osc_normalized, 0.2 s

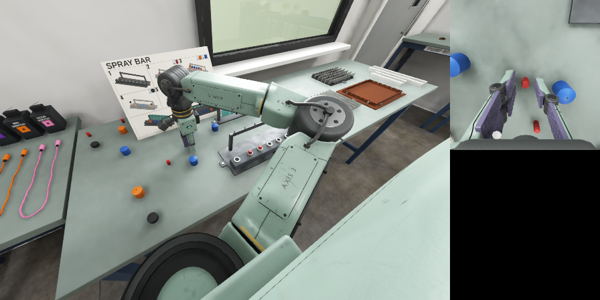R 643 -128 31, 0 0 -100, -100 1 0, 30. Base. Camera 224 -39 455, 58 -34 -74, -50 -87 0

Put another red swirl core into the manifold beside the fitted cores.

[0.000, 0.000, 0.000, -0.006, -0.010, 0.001, 1.00, 0.000, 0.000, 0.000]
